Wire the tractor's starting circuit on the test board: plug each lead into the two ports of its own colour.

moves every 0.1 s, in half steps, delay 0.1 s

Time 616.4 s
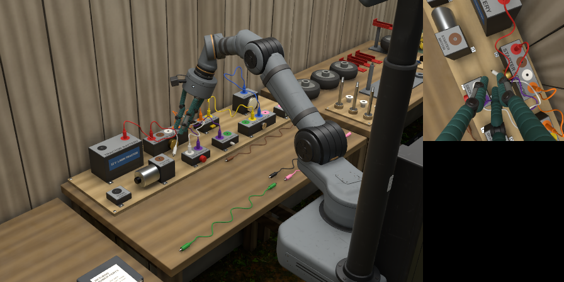C530 R476705622464593494416471546021e535624578

R493550496492508500500
R490550499
R492540503
R494530503
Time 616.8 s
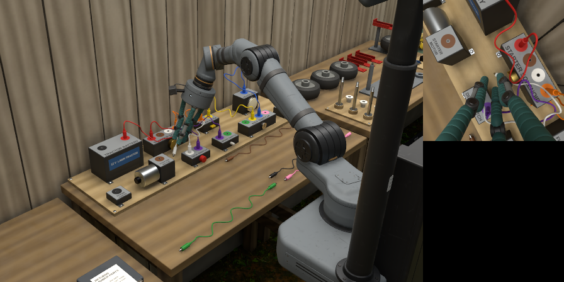C530 R474715621463592490419474552021e533630581

R497520503
R499510501
hold
hold
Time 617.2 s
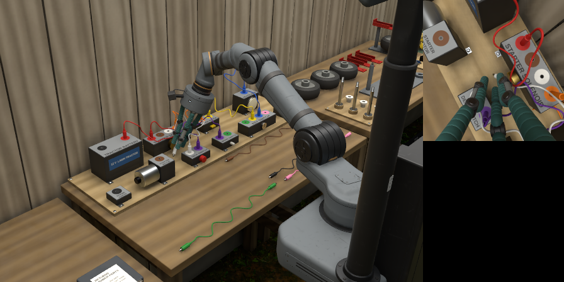C530 R474719622463592490419473552021e532633582

R499508499
R494518497
R492524500
R490522504
R493518507
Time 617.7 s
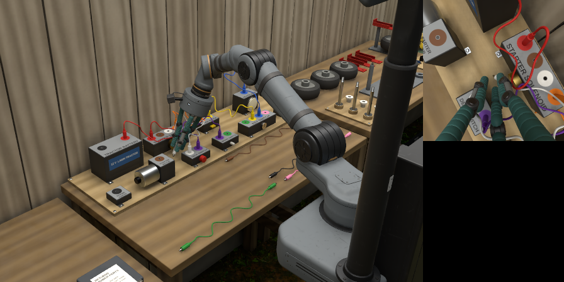C530 R473722621463592490419473552021e531635582

R493514507
R494510506
R496506504
hold
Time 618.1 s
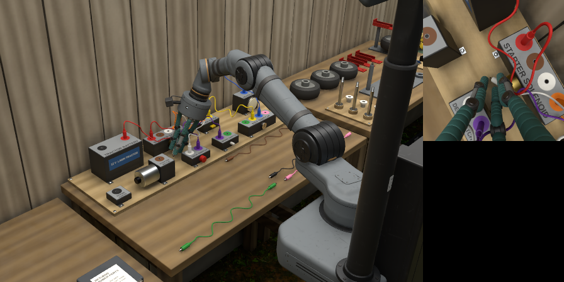C530 R471725623463592490419474552021e530639583

hold
R500500500500500500479
R500500500
hold
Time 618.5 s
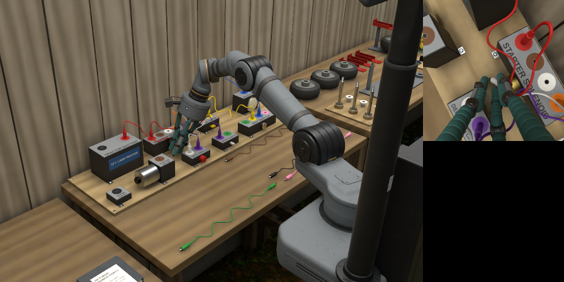C530 R471726623463592490419474552019e530639584

hold
hold
hold
hold
